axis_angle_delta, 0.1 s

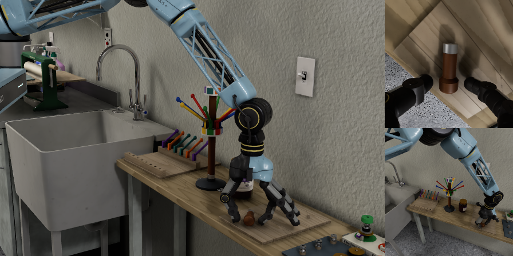R 829 -158 36, 0 -1 -100, 97 -26 0, 46, tips 0 -36 175, 30 121 160, 0 33 178, -30 120 160. Camera 579 -1423 612, 7 96 -25, 100 -7 1

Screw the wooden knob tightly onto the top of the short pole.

gripper: 4.6; thumb: 0.0 0.0 0.0; index: 0.0 0.3 -0.3; middle: 0.0 0.1 0.0; ring: 0.0 0.4 -0.2
